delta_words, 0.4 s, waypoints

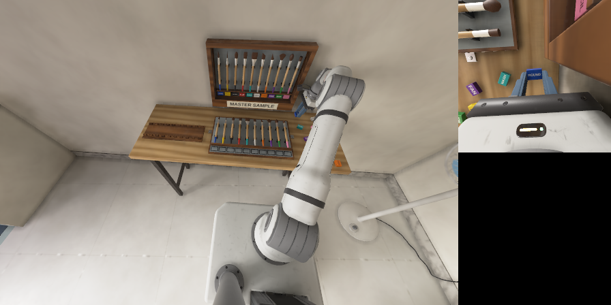R 412 623 699, -22 98 1, 5 0 100, 31. Base. Camera 655, 0 83 56, 100 0 0

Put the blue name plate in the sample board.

R left 62 up 36 near 30 cw 25 close 30 B500500500
